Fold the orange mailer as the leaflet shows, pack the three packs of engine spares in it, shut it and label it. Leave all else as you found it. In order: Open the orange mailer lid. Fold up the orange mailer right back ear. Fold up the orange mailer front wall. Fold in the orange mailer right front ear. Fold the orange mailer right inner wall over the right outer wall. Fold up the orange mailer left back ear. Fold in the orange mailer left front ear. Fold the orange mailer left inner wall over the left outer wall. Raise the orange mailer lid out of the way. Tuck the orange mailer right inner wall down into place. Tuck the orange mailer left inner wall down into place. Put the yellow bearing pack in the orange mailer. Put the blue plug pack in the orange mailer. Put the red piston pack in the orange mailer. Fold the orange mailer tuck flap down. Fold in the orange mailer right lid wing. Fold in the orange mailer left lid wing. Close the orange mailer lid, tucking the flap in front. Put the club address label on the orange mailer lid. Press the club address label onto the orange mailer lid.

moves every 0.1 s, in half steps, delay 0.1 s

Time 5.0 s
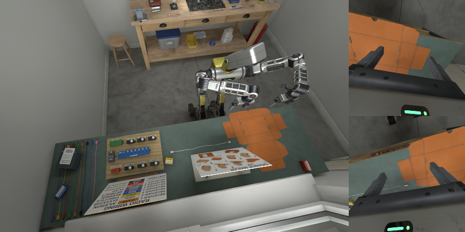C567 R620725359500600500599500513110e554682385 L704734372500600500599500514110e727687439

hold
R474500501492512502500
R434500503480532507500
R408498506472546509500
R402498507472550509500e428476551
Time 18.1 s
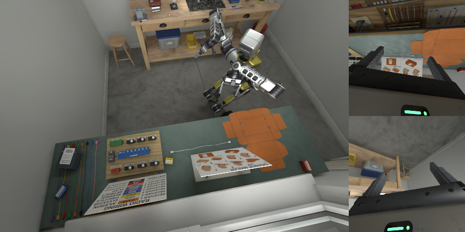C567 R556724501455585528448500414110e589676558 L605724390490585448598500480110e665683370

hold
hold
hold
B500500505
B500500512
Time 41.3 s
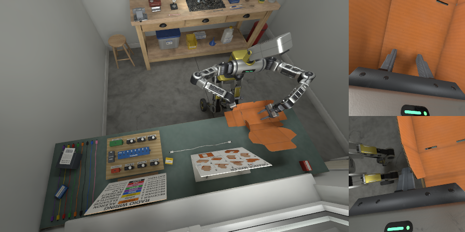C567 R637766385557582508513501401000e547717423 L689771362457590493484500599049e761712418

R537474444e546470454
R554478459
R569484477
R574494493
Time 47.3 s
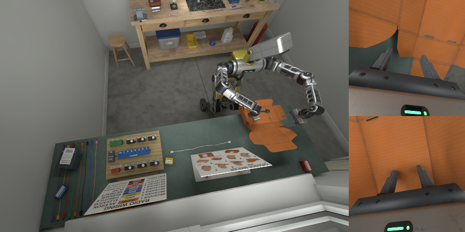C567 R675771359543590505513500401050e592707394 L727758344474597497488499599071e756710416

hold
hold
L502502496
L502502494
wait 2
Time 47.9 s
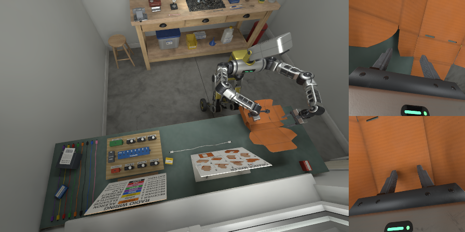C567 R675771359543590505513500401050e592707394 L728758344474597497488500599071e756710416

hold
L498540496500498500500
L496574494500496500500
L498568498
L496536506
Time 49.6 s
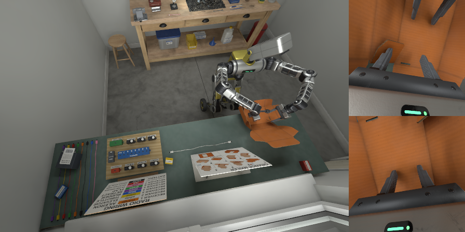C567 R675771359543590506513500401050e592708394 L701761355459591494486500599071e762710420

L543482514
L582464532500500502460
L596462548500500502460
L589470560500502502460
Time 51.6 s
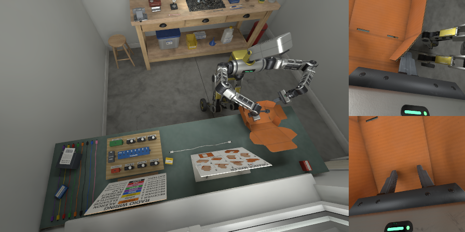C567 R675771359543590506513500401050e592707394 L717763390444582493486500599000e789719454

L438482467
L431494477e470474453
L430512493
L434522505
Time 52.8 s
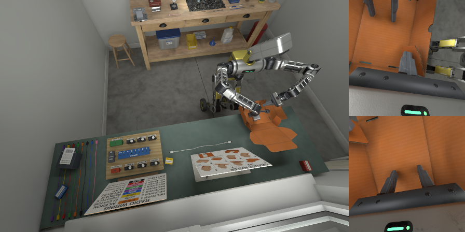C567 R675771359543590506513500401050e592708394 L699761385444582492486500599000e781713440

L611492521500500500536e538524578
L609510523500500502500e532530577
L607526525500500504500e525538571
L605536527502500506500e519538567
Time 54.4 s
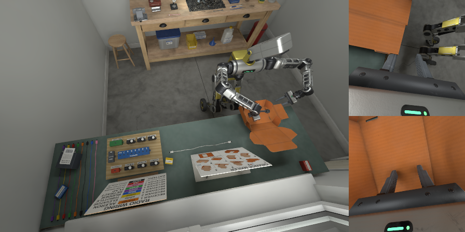C567 R675771359542590506513500401050e592708394 L741773397439579491485499599045e794728471

L458432468e492466458
L450434458e488464447
L442444453e483464441
L426456449e477462433
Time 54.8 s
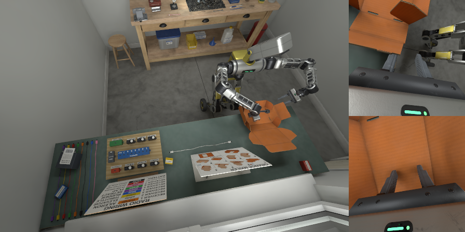C567 R675771359542590505512500401049e592707394 L734758391439579491485499599045e792722463

L424468453e473464435
L420476462
L416482468
L413494476
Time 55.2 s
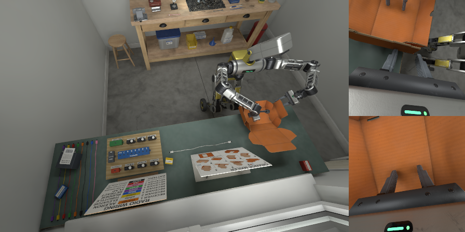C567 R675771359543590505512500401049e592707394 L717750382439579492485499599046e786714449

L413510482
L417530484e468488453
L425538485e468492455
L455528490e479498471
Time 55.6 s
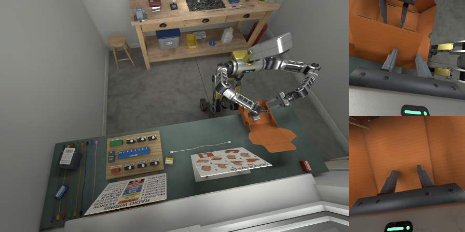C567 R675771359543590505512500401049e592707394 L698752378439579492485499599046e779710437

L486512495
L524486501
L554456505
L566438509
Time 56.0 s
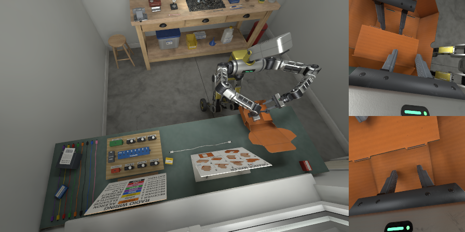C567 R675771359543590505512500401049e592707394 L694753377439578491485499599046e777710435

L562426507
L558422499500498502500
L560426489504492508500e507486524
L566448465511480520500
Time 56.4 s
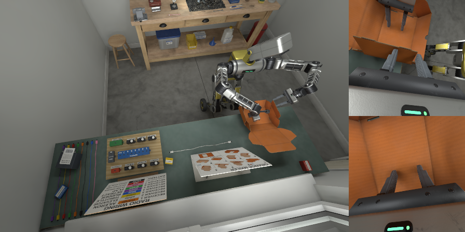C567 R675771359543590505512500401049e592707394 L707738379438578491485499599046e781708442

L577478440517468531500
L581496430520462537500
L577498426520460537515
L563504423520460537500
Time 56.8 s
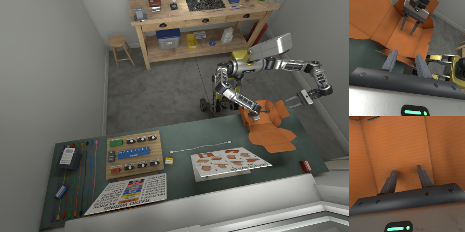C567 R675771359543590505512500401049e592707394 L723730368426565485466483593046e783711444

L548512422520460537500
L532518420520460537500
L522522419520460537500e491522476
L516526417520460537500e489522474
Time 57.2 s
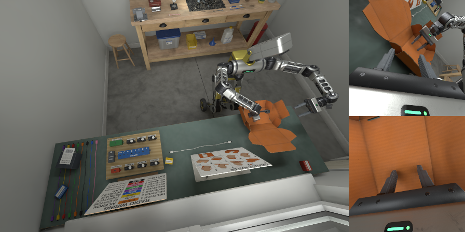C567 R675771359543590505512500401049e592707394 L734732352417546469449458575061e782717440

L516528417520460537500
L516528417520460537500
L514530419518462535500
L497540426513472525500
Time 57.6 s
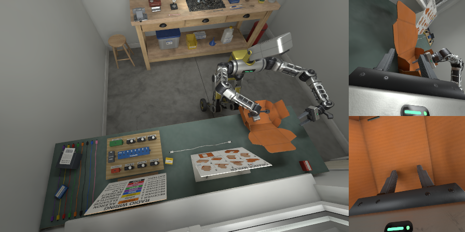C567 R675771359543590505512500401049e592707394 L737737334418528450446433550061e779723433

L479548439509482516500
L480532463504490508500
hold
L500502498
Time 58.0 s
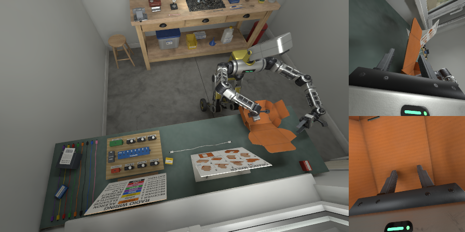C567 R675771359543590505512500401049e592707394 L735745321423521440450422537061e774729426

hold
hold
hold
R502526506502498508500 L489502484494496504500
R502526504501498512500 L477504473488492507494
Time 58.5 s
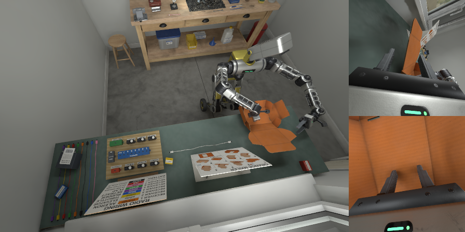C567 R675771359542590505512500401049e592707394 L735745321424521439449422537061e774729426

R502526504501498514500 L465512474490494506500
R500526504501500514500 L459516480
R500526504501500514500 L455520482500500500496
R500526504501500512500 L453520482
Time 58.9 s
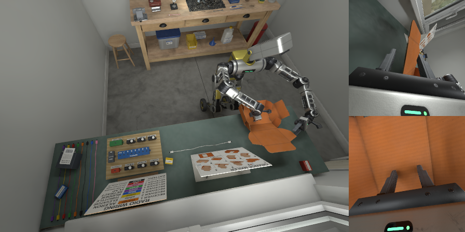C567 R675771359534594504512500401049e596705394 L727747316425514436451423540051e772733424

R500526504501500512500 L455522482
R500526504501500514500 L459520484500498500494
R500526504501500514500 L475512489
R500526504501502512500 L492506496500500500494
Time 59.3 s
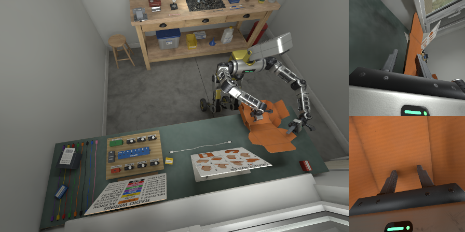C567 R675771359526597503512500401049e600703394 L717751313425515435450423540045e768736420

hold
L500498502498502500494
R500526504502500502500 L499476518480508499500e515500511
L498454536464516496494e523508519
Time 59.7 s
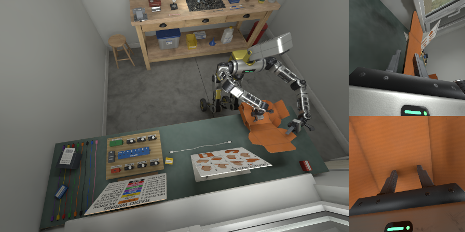C567 R675771359522597502512500401050e603702394 L717750314424513436451424542033e767736420

L498450546461526488500e519502517
L494458548465532482494e508492506
L494464548471536477500e500480496
L494468548475540475494e492472490
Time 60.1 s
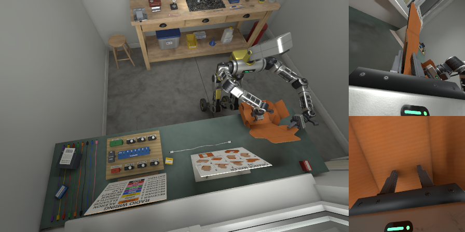C567 R675771359522598502512500401050e603702394 L716740324414505450456445571021e771736423

L492476544477540473500
L488482541477540473500
L488486541477538471500
L488488539478538467500
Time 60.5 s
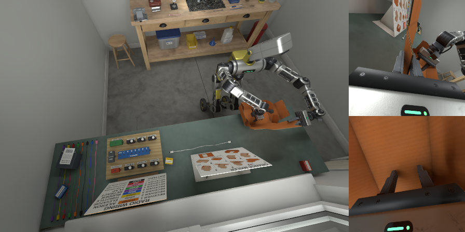C567 R675771359522598502512500401050e603702394 L714734334405517475471468590015e768730420

L488492535480536463500
L483496527484530465500
L473498515491520476500
L462500504495510488494
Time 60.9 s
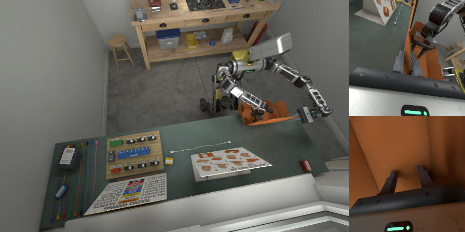C567 R675771359522598502512500401050e603702394 L712732341408539493487486598015e762722417

L468502499
L480504499500502500497
hold
L498502498502500502497
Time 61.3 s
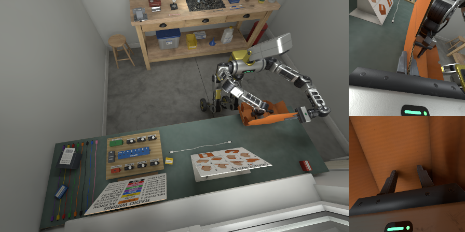C567 R675771358522598502511500401049e603702394 L707732342410542495490489599004e760720415

hold
hold
L498502500502500500504
R500518508
R496480508
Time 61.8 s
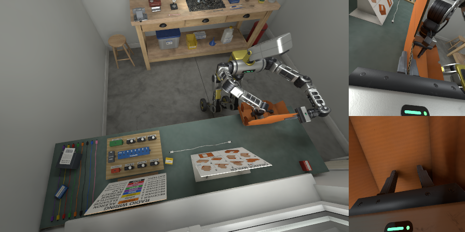C567 R675771358521598502511500401049e603702394 L707732342410542495490489599003e760720416

R492434510e491466516
R484392509
R475384513
R469388515
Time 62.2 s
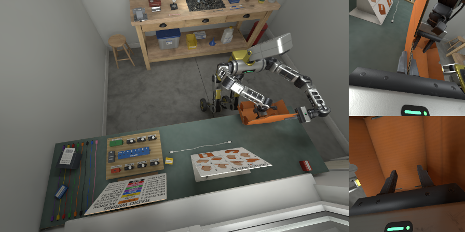C567 R672756361521598503512500401050e601696397 L707732342410542496490488599003e760720416

R463394518500500498540
R443414523494500492540e434466541
R421438530487500485540e394480551
R405464532485500477515e367506560
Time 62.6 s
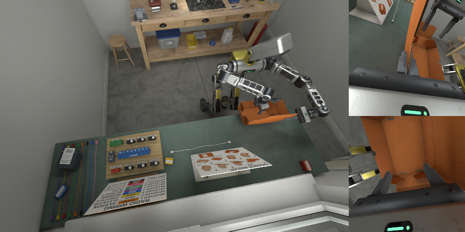C567 R662735365526597500512496401090e591688404 L707732342410542496490488599003e760720416

R399482535483500475500
R398490535483500475500 L500502498
R398492535481500475500
R399506533481500475500
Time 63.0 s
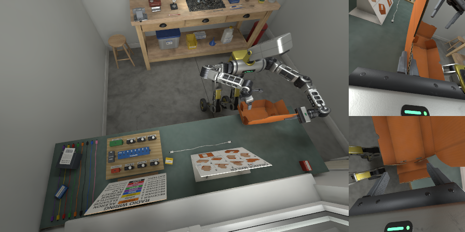C567 R640730373544589487509481402095e562694419 L707732342410542496490488599003e760720415

R409524528485500479500
R435552517491500486500
R462578506
R478590501
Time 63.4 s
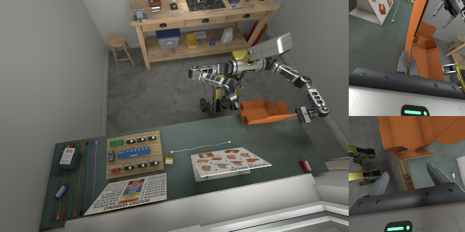C567 R623738378556580478506470405095e542714435 L707732342410542496490488599003e760720415

R484584499
R490552498
hold
R500502500
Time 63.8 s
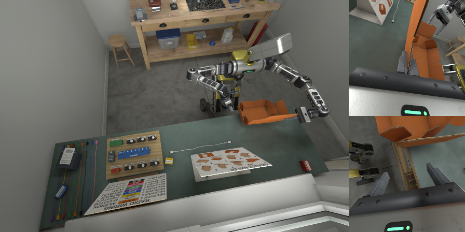C567 R620752378555580478506470405095e539722439 L707732342410542496490488599003e760720415

hold
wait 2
R500498502 L500500502
hold
L500500502
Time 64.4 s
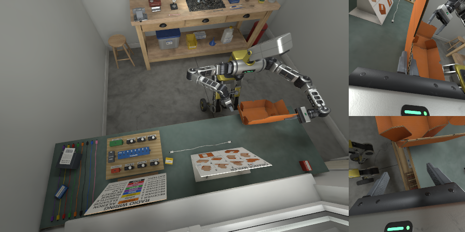C567 R620752378555581478506470405095e539722439 L707732342410542496489488599003e760720415

L498500502500500500500
hold
L500500500
R512506505
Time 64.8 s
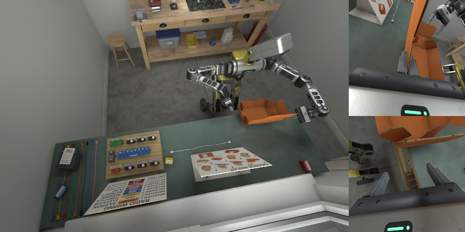C567 R620752378555581478506470405095e539722439 L707732342410542496489488599003e761720416

R535518518500502500500e504488494
R551518522500508504500e511472481
R557502515498514508500e520456467
R558492509497520512507e534438456
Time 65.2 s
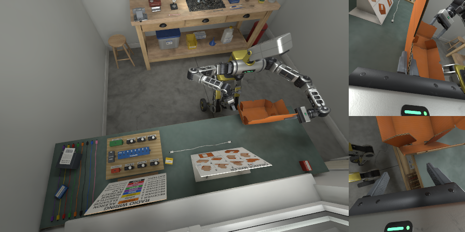C567 R628755381552582476503470405095e540719437 L707732342410542496489488599003e760720416

R556490505495524518500
R552496504495526520510
R550500504491526520500
R548508504487524521500
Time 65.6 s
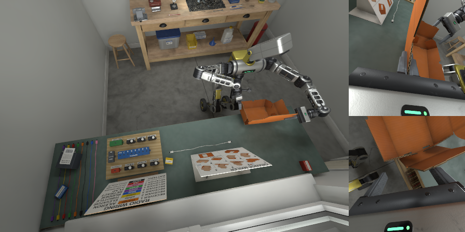C567 R640753382535587465490466407105e550703426 L707732342410542496489488599003e760720416

R550514502481522521500
R542512492481516517500 L500500504496500500500
R525502481484508509500 L499500512492500500500
R513494471490502504497e528484491 L495500518490502498500
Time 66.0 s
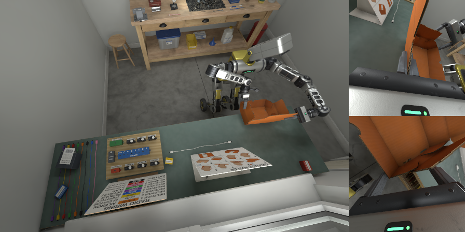C567 R650755382517585450484452414105e570687417 L707732343410542495489489599003e761720416

R509492468492500504497e520490493 L493500520490502498500
R511492467492498504500e518494493 L495500522490502498500
R511492467492498504500e516496493 L497500522490504498500
R511492473492492502495e508500494 L497500520492504498500
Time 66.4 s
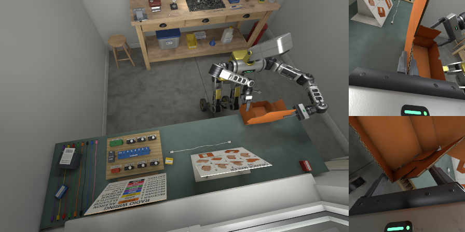C567 R652754375514582444486446417102e576685415 L706732347410543491489498599003e768720421

R513496485492480500500e490508496 L497502514494502500500
R518500495496474498496e486512497 L497502512494502500500
R522504499502478498500 L495502512496502500500
R526508501512482499494 L496502508498502500500
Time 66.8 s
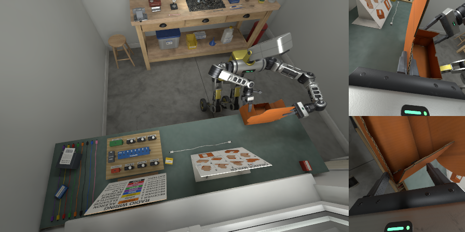C567 R655753372522580444498443418094e575686414 L706732350410543489490505599003e772720425

R530512503520486503500 L496502504
R528514503526490507494
R524516503531494511500 L496502502
R518516501533498515497
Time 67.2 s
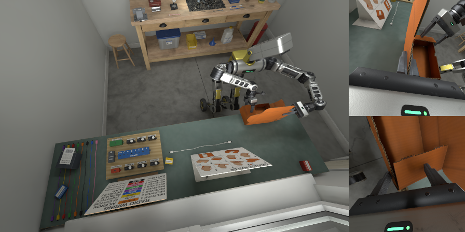C567 R660755373522589459507457410082e579688410 L706732350410543488490506599003e773720426

R512516501533498516500
R508516504533498516500
R504518504535500516500
R502522504533500515500
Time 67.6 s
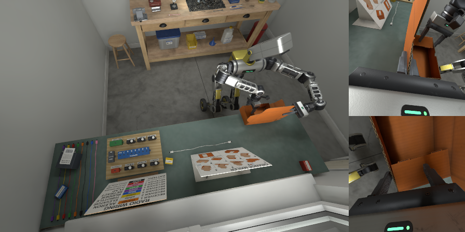C567 R662757373511598482511480403079e587690404 L706732351410543488490506599003e773720426

R498522502529500515500
R492524502523500515497
R488526501515502515500
R484526501507502514500
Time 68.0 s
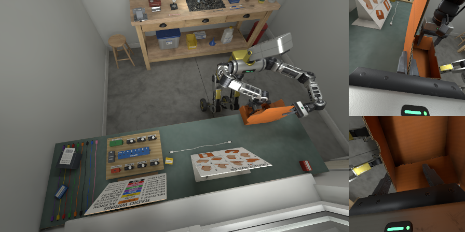C567 R662761373500600500511500401077e595694399 L706732351410543489490506599003e773720426

R482524499500504508500
R482522499500504498503e484502503
R484518499499502486500
R488522499501500478500
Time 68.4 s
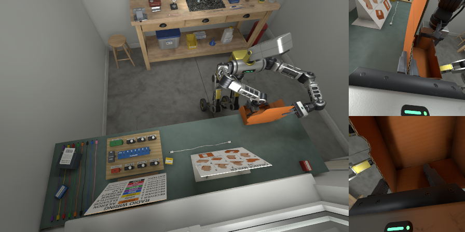C567 R659766373498600501510501400079e596695399 L706732351410543489490505599003e773720426

R492534498503500474500
R496538500505500480500
R496530500504500490500
R496520500
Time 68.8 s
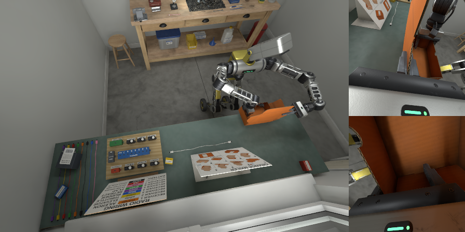C567 R658772372515599502511500401079e586700399 L705732351410543489490505599003e773721426

hold
hold
L500502498500500500500
hold
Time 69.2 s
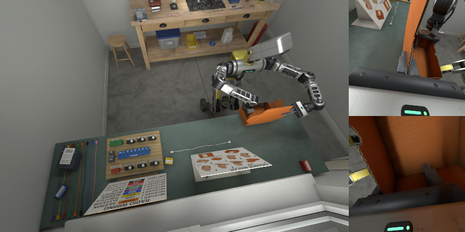C567 R658772372516599500511499401079e585701399 L705732351410542489490505599003e772720426

hold
R496516502
L500502498500500500500
hold
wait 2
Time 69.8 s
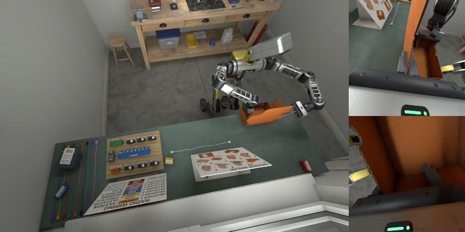C567 R658772372515599500511498401079e585701399 L705732351410542487489506599003e773720426

L500502498500502500527
hold
hold
hold
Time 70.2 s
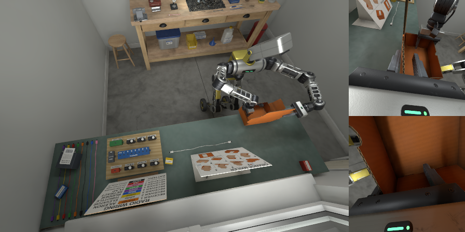C567 R658772372515599500511498401079e585701399 L705732351410542488490506599030e773721426

hold
L524488503502502500500
L564472507
L591462512
L593464516500500500494
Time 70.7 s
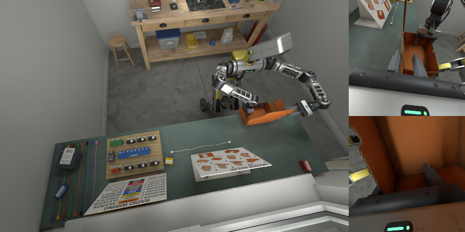C567 R658772372515599500511498401079e585701399 L714728352410543489490505599030e774720427

L573476521490510494500
L547494522475526485496
L529508523465536478500
L521514525459538476500
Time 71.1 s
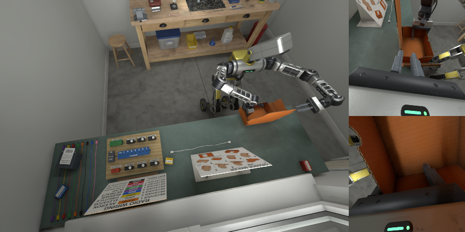C567 R658772372515599500511498401079e585701399 L728724357412548494503518598020e775718429

L521516527459540476500e500486504
L521520527459540474500e504486510
L517520527459540474500e509488514
L519520527459540476500e513492517
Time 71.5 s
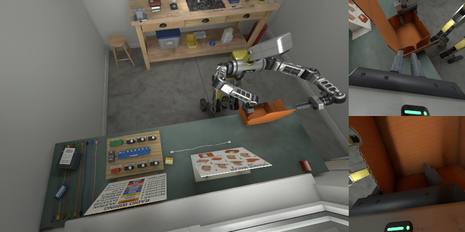C567 R658772372515599500511498401079e585701399 L733727363422563501537544582020e775716430

L521518527459540476500e517498523
L519520525459540474500
L517520521459540474500
L515522517459540476500
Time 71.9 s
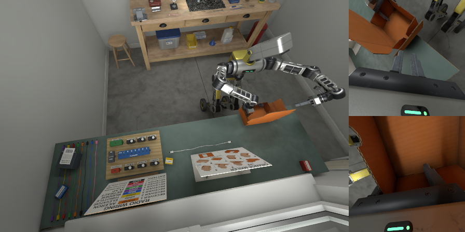C567 R658772372515599500511498401079e585701399 L737731369436577500567555550020e779715435

L513528517463536478500
L509536518467532480500
L499554514477522487500
L484578511492510494504
